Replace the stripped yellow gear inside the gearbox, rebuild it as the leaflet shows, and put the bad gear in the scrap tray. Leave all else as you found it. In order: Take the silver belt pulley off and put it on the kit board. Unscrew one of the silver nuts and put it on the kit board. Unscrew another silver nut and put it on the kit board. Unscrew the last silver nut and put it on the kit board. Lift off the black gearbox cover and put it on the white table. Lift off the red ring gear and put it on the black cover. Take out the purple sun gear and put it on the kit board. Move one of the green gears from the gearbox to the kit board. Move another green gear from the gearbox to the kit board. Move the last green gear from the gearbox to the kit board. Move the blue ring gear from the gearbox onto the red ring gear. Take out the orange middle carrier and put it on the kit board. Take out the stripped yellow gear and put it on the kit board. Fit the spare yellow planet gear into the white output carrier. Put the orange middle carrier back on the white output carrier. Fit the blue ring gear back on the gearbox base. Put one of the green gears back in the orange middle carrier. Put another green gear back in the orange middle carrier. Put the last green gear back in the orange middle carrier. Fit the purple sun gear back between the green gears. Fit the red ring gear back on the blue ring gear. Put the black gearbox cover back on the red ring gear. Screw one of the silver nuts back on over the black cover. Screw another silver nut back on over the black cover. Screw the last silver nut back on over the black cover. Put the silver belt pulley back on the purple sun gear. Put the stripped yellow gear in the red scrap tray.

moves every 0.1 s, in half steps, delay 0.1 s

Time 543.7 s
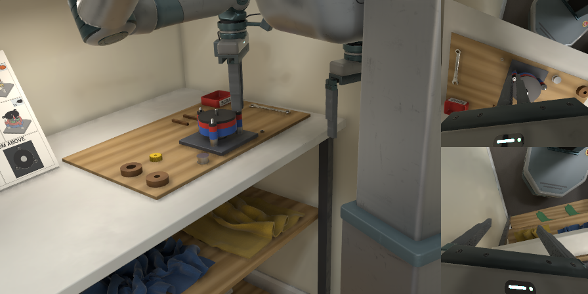C524 R574621535500600500410500456128e645571492 L504605543500600500486500401009e444535482

L500500497500466500500
L500500497500558500508
L500500497500624500500e489464515
L499500496500648500500
L499500496500652500500
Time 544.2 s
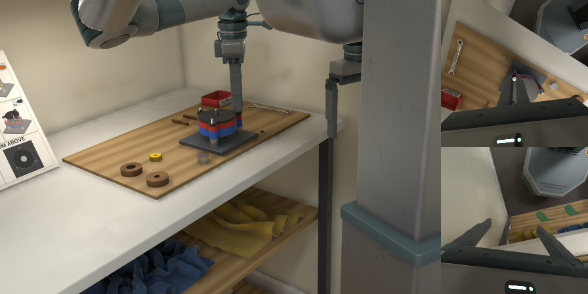C524 R574621535500600500410500456128e645571492 L504606543500600500480500402009e445536481

L499500496500654500500e491458517
L499498499500652500500
L499496499500652500500
L500496497500650500500
L500496497500648500500e498464515
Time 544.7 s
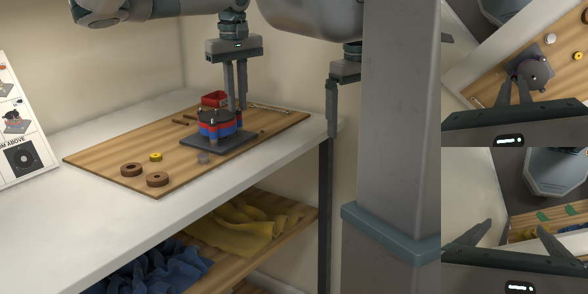C524 R574621535500600500410500456128e645571491 L504606543500600500403500474017e443528485

L500496497500646500500
L499498499500646500500
L499498499500646500500
L499498499500644500500e504472513
L499498496500644500500
